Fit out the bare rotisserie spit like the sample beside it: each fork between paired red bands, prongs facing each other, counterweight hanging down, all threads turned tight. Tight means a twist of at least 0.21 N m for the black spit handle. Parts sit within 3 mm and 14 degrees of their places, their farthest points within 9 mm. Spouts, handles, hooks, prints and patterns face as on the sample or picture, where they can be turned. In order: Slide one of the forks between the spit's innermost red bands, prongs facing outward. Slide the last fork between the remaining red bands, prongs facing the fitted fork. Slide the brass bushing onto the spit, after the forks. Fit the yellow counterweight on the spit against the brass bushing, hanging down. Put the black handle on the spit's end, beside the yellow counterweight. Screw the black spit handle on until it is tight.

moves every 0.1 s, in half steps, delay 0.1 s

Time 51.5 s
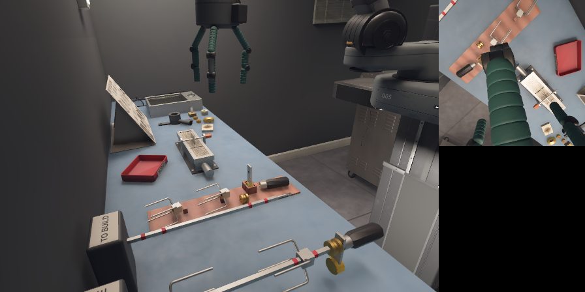C525 R498530413493600503406495465128e560441412

hold
B500504500
B500513500
B500526500
B500539501
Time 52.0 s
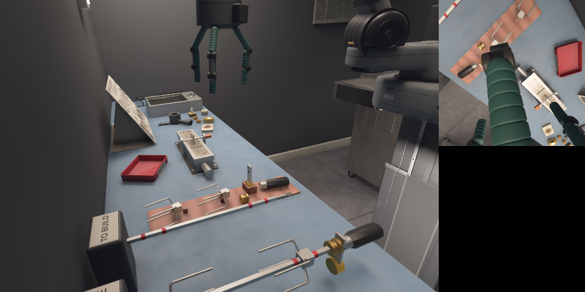C525 R499530411494600502406495466128e561441410

B500549501
B500556501
B500561501
B501563501
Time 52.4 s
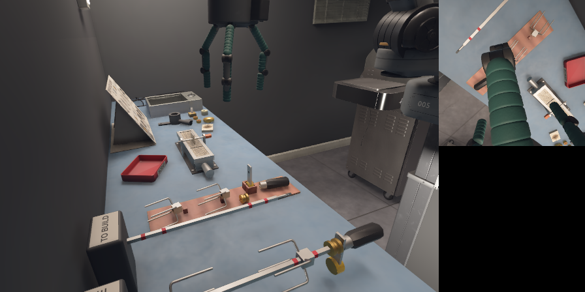C525 R507530389493600503406495465128e568441391

B501562500
B500558500
B500551501
B500542501
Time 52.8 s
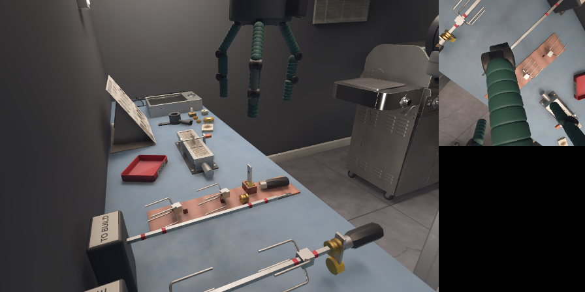C525 R517530363493600503406495465128e577441366

B500531500
B500518500
hold
hold
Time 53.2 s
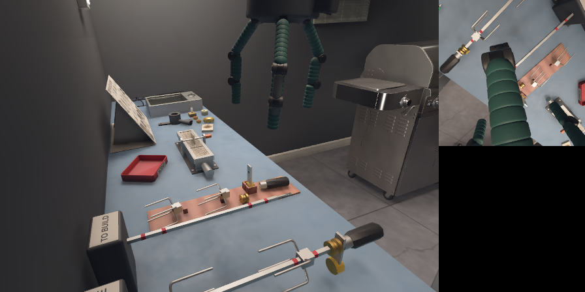C525 R521530351493600503407495465128e582441352

R495510511503498501460 B500500500
R489520509507494500460
R485532510514488500460
R479544519520484501460
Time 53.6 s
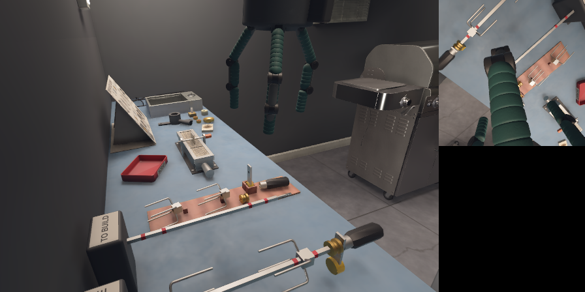C525 R519533354493600507408496462118e581442352

R469560532524482501460
R461570540531478499460
R458580542535474499460
R455584541538472499460
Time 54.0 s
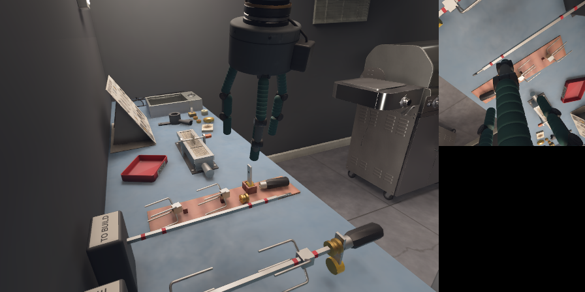C525 R512547361492596525414506449082e572447348

R455586544538472496460
R456584546539474494465
R458580545539476494500
R459572539534478494500
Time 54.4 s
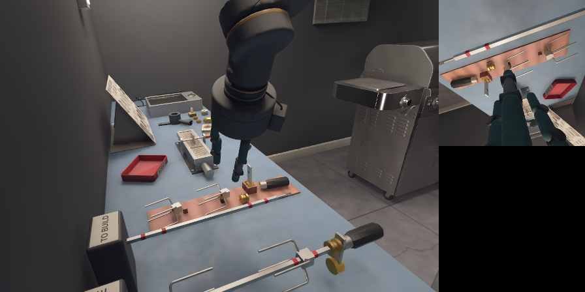C525 R503565371489586549427526437046e557462342

R466560532529482493500
R473550528523486495500
R480534520518490498500
R487522513512492500500
